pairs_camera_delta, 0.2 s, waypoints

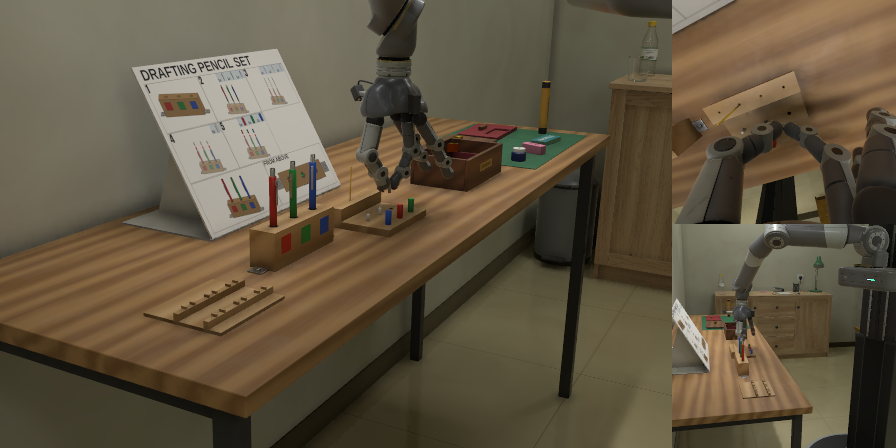R 94 -82 1478, -2 96 29, 81 -16 57, 1, tips 0 -14 176, 30 112 168, 0 10 178, -30 111 168. Base. Camera 417, 1 -96 -29

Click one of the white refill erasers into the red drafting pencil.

position x=-23 y=-31 z=-45 rotation rx=-0.1 ry=+0.6 rz=-0.1 grip=-1 thumb thumb_x=+0 thumb_y=+4 thumb_z=-2 index index_x=+0 index_y=-2 index_z=+1 middle middle_x=+0 middle_y=-7 middle_z=-3 ring ring_x=+0 ring_y=-7 ring_z=+4 | base forward=+0 left=+0 turn_left=+0.0
